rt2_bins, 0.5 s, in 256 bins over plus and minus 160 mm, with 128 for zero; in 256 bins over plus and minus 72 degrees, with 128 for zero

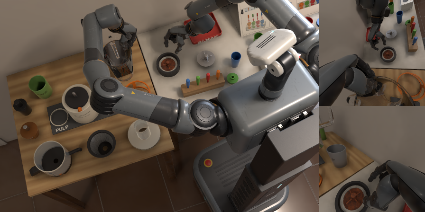R 561 90 100, -21 41 -89, 96 28 -10, 23, tips 17 19 124, 26 74 125, 6 44 75, -13 41 67. L 559 290 276, -19 36 -91, -43 80 41, 0, tips 17 -42 123, 24 -57 124, 6 -57 125, -13 -51 121. Base. Camera -264 427 1629, 36 -10 -93, -44 -89 -8

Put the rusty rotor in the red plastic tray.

0 125 129 130 128 128 128 193 128 128 128 128 128 128 128 128 128 128 128 128 127 129 128 128 128 128 254 128 128 128 128 128 128 128 128 128 128 128 128 128 128 128
